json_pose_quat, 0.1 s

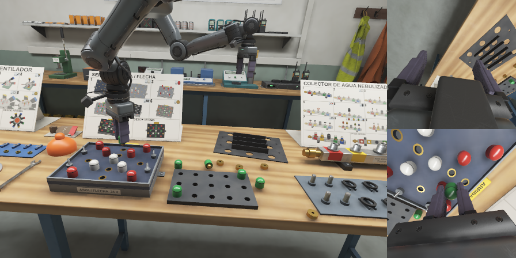R -125 -312 102, 1 0 -100, -43 90 0, 24. L 461 -51 271, 0 0 -100, 0 -100 0, 94. Base. Camera -104 -979 399, 30 88 -38, 95 -30 4
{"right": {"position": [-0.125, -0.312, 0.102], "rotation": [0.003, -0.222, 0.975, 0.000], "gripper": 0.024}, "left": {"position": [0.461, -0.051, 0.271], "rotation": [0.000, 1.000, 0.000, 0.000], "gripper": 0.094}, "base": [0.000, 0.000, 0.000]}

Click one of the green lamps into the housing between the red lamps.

{"right": {"position": [-0.138, -0.315, 0.086], "rotation": [-0.001, -0.213, 0.977, 0.001], "gripper": 0.001}, "left": {"position": [0.461, -0.050, 0.271]}}
